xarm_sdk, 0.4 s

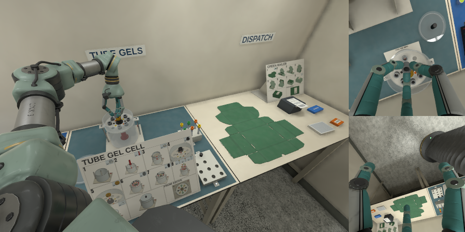R 308 -460 1345, 0 0 -100, 0 100 0, 142, tips 0 -82 147, 71 41 147, -71 41 147. L 405 593 1097, -27 -8 -96, -87 45 20, 16, tips 0 15 146, 14 -8 146, -15 -9 147. Base. Head 33 40. Camera 96 47 1549, 64 41 -65, 54 -84 0
right.set_servo_cartesian([308.1, -459.8, 1345.4, 179.9, -0.1, 180.0])
right.set_gripper_position(850)
right.move_thumb(0.0, -81.8, 146.7)
right.move_index(70.7, 40.8, 146.7)
right.move_middle(-70.7, 40.8, 146.7)
left.set_servo_cartesian([404.9, 592.7, 1097.0, 168.0, -11.2, -114.9])
left.set_gripper_position(97)
left.move_thumb(0.0, 14.8, 146.1)
left.move_index(14.1, -8.3, 146.1)
left.move_middle(-14.7, -8.9, 146.5)
base.move(0.0, 0.0, 0.0)
head.move(32.8, 40.1)

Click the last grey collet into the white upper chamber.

right.set_servo_cartesian([308.6, -459.4, 1345.4, 179.9, -0.1, 180.0])
left.set_servo_cartesian([384.6, 623.2, 1070.0, 166.5, -11.1, -111.2])
left.set_gripper_position(9)
left.move_thumb(0.0, 7.3, 142.9)
left.move_index(3.1, -3.3, 141.1)
left.move_middle(-2.7, -2.9, 140.5)
